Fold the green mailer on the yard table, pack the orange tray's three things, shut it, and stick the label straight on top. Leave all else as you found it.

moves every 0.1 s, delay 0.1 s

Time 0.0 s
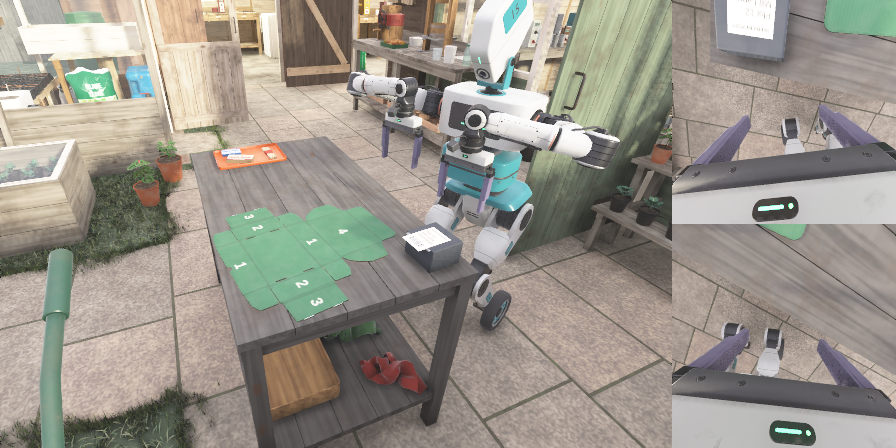C532 R555641582500600500432500573128e520585647 L592644510500600500432500573128e660588479

hold
R492500493498502503500 L498499494497498502500
R479499483495506507500 L494497484493494505500
R465498472492510512500 L490495474488489509500
R454497463490513516500 L487493467485486511500
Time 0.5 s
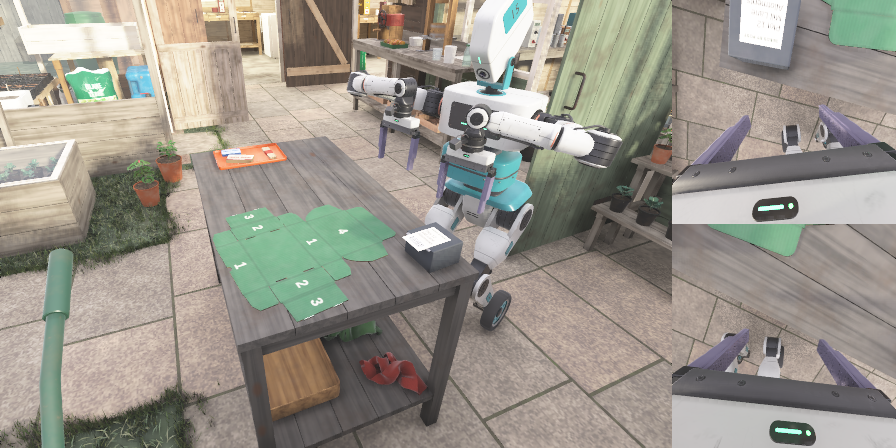C532 R549640577492600495437499578128e520585646 L591643505495600493427501569128e661587479

R448496459489515518500e501494485 L487492464483486512500
R446496457488516519500e502493481 L487491463483486512500
R452495462489514517500 L489492467484487511500
R462496470491511514500 L490493473487489509500
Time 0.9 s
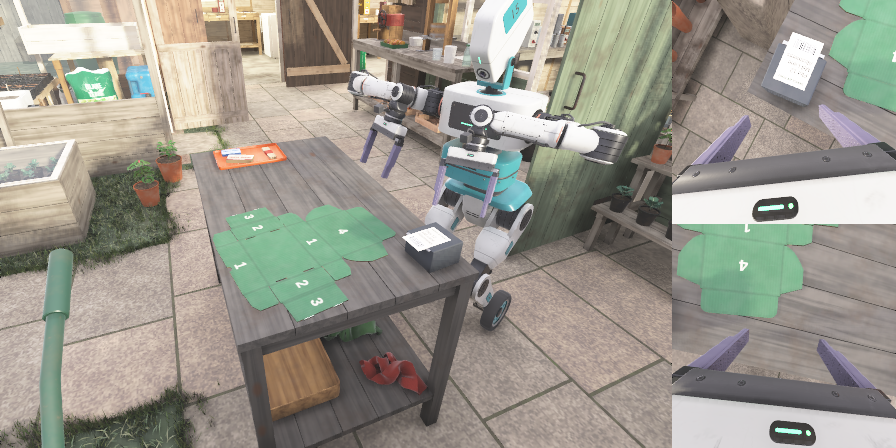C532 R527639560465592485457498590128e520583639 L585639490482592466414502551128e664585479

R476497482494507509500 L493495483491493506500
R490498493
R498499498498500502500 L500499499
L501500500500500500500
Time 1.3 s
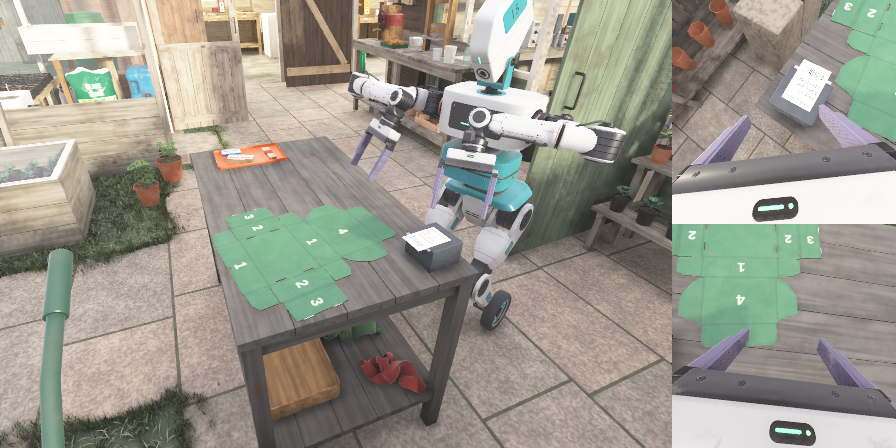C532 R518638553454587483465500594128e520583634 L582638484479587455410500543128e663584480

R500501500500500500500
L500500500
hold
B500500499
B500500495
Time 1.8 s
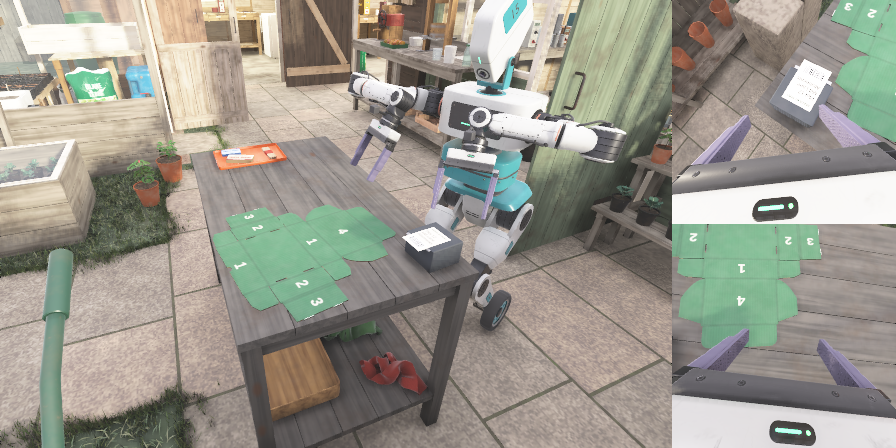C532 R518638553453587482465500594128e520583635 L582638484479587455410500543128e663584479

B500500489
B500500483
B500500478
R500499501 B500500473
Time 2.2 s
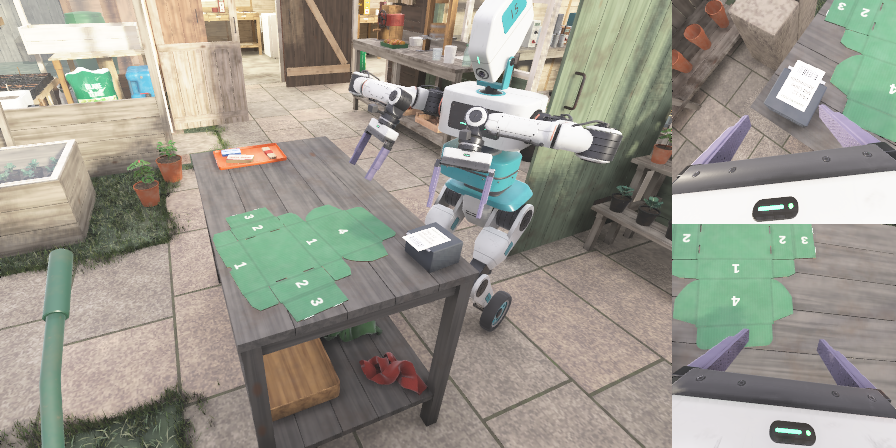C532 R516638558453587484468500595128e522583640 L578638486477587456411500546128e657584479

B500500468
R500500501 L499500500 B500500463
B500500458
B500500453
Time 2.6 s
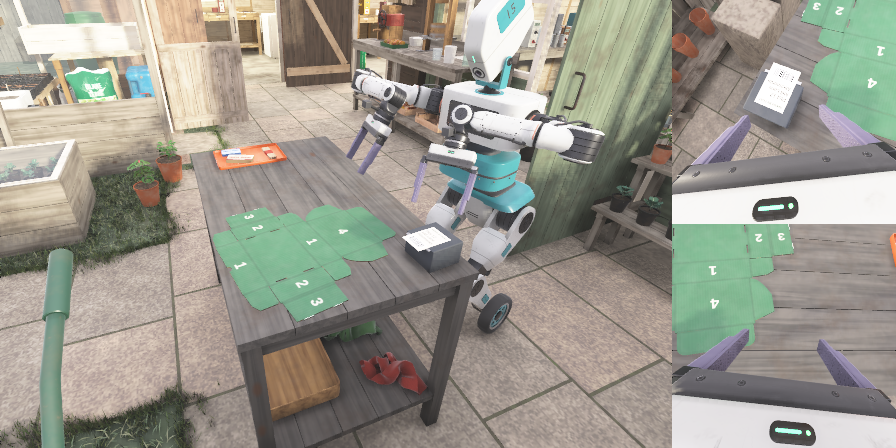C532 R512638570451587488477500597128e525583650 L567638493473587458416500554128e647584478

L500500501 B500500449
B500500445
B500500441
R500500501 B500500437
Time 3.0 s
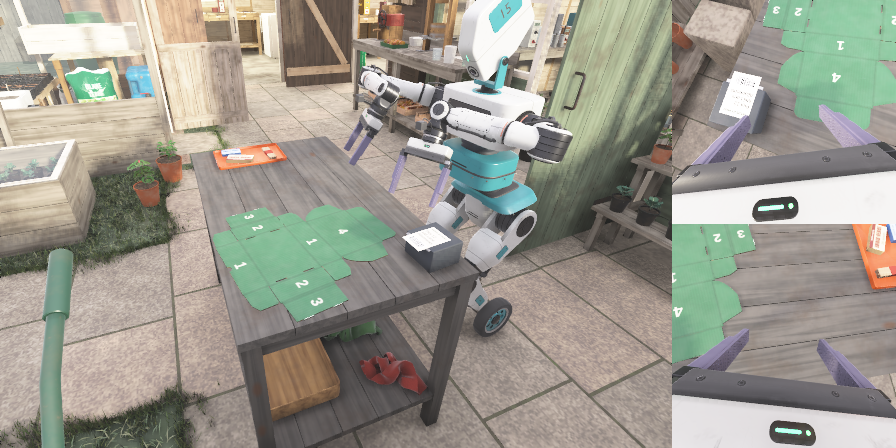C532 R508638591450587496492500600128e533583669 L550638506467587463425500566128e627584480

B500500434
B500500430
B500500427
B500500425
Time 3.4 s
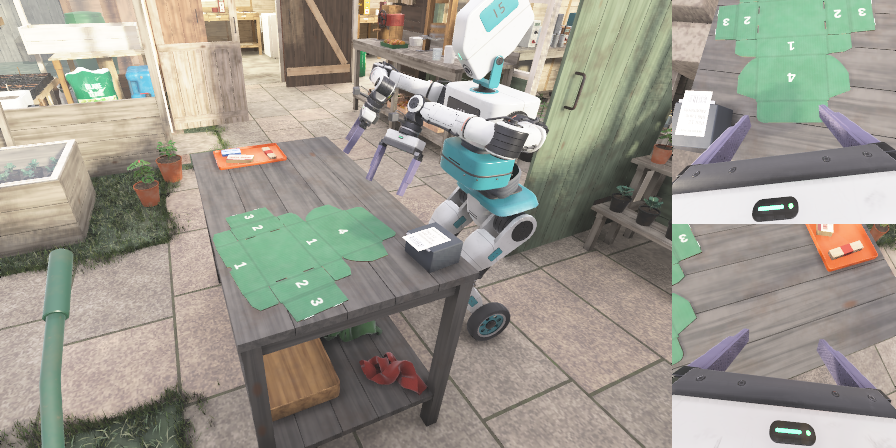C532 R508638620450587506513500599128e548583690 L532638528460587470440500580128e601584486

L500500501 B500500423
B500500420
B500500418
R500500501 B500500417
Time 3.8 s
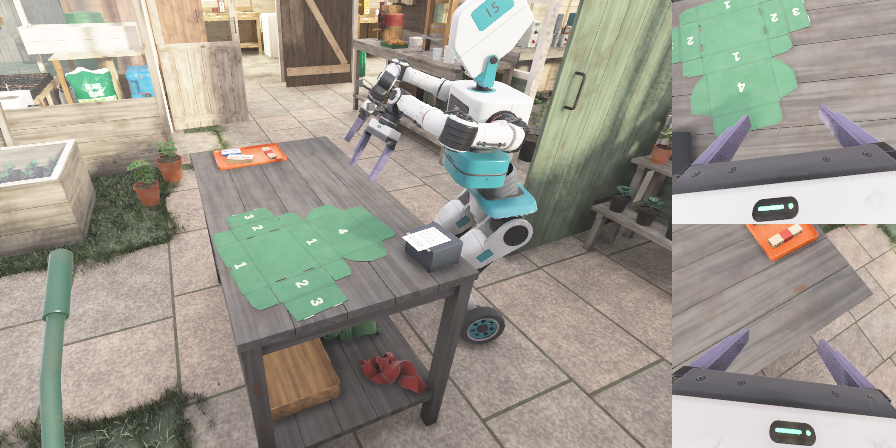C532 R515638652453587518536500593128e571583711 L517638557454587480461500592128e574584500

B500500417
B500500416
B500500416
B500500416
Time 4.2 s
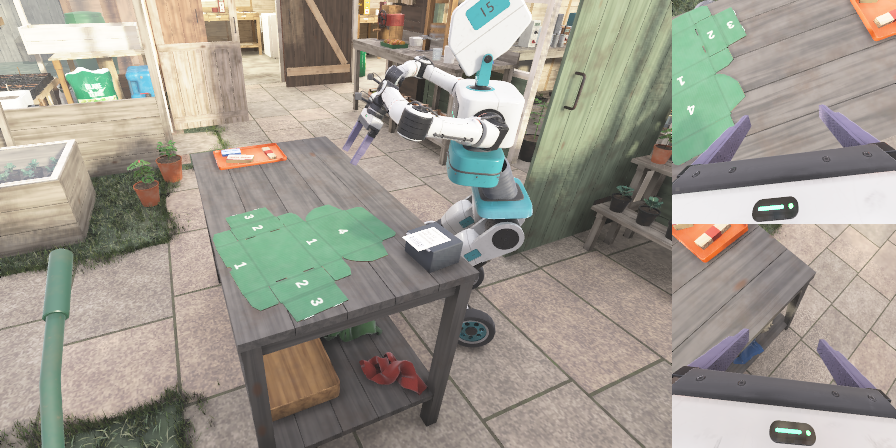C532 R531638684459587529558500581128e601583727 L508638592451587493486500599128e549584522

B500500416
B500500416
B500500417
B500500419
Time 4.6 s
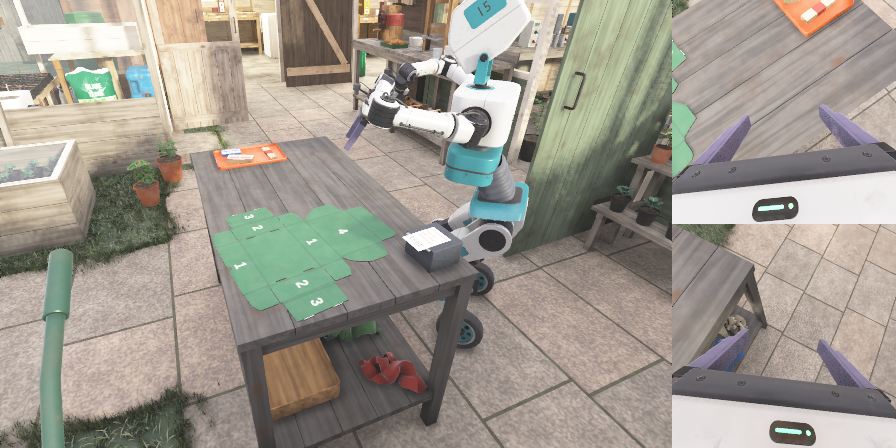C532 R559638714469587540579500561128e641583735 L510638632451587507515500599128e527584558

B500500422
B500500424
B500500426
B500500428
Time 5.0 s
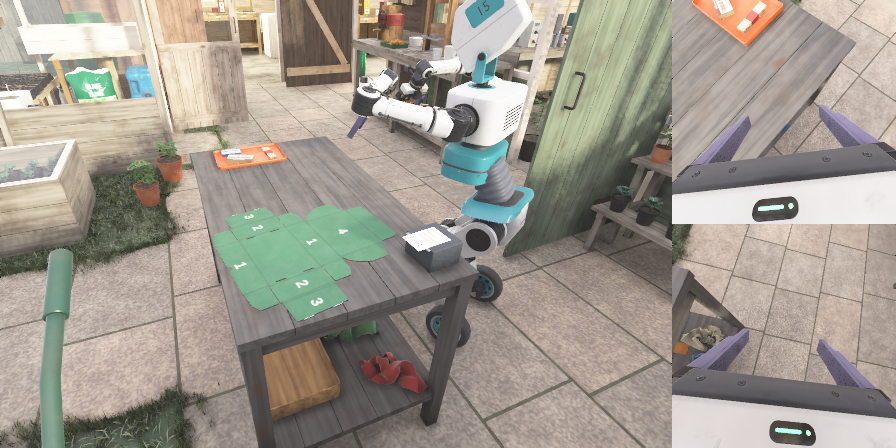C532 R583638730479587545590500543128e665583734 L519638660453587518536500593128e520584580

B500500431
R499500500 B500500434
L499500500 B500500438
B500500442
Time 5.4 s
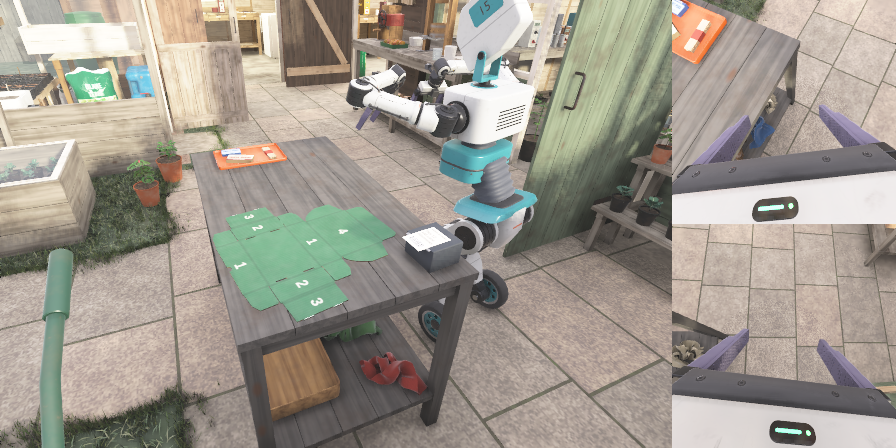C532 R611638741489587549598500522128e691583727 L533638686458587527555500584128e518584607

B500500447
B500500451
B500500455
L500500499 B500500460
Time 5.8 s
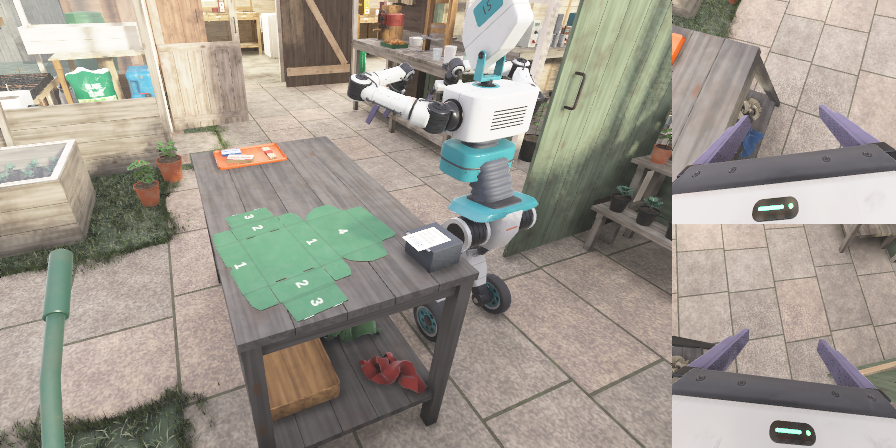C532 R634638744497587550600500506128e711583717 L548638704463587534568500573128e520584628

B500500465
R499500500 B500500470
B500500475
L499500500 B500500480
